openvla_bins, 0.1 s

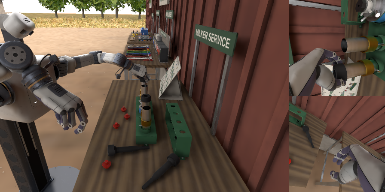R -208 89 518, -3 90 43, 98 12 -19, 24, tips 15 27 124, 24 66 125, 6 67 125, -10 40 66, -21 39 59. L 0 -117 1238, 34 38 86, -88 -20 43, 41, tips 15 -14 125, 30 -68 125, 11 -71 126, -10 -43 56, -22 -42 51. Base. Camera 641, 1 -90 -43

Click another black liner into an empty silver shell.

128 128 128 128 128 128 65 128 128 128 128 128 128 128 128 128 128 128 128 128 128 128 128 129 129 128 128 128 71 128 128 128 128 128 128 128 128 128 128 128 128 128 128 128 128 128 128
